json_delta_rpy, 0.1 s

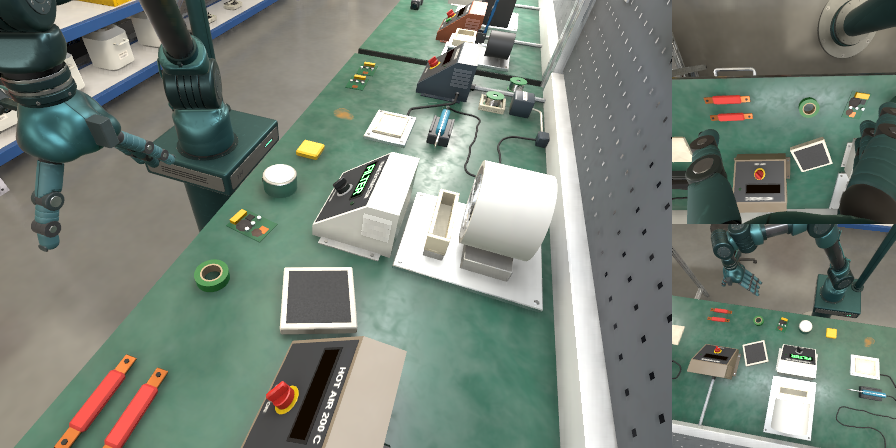R 270 -526 243, 0 0 -100, 0 100 0, 126, tips 0 -84 140, 35 99 132, 12 90 138, -12 90 138, -35 99 132. Camera 684 -783 593, -21 67 -71, 94 34 4

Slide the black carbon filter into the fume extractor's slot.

{}
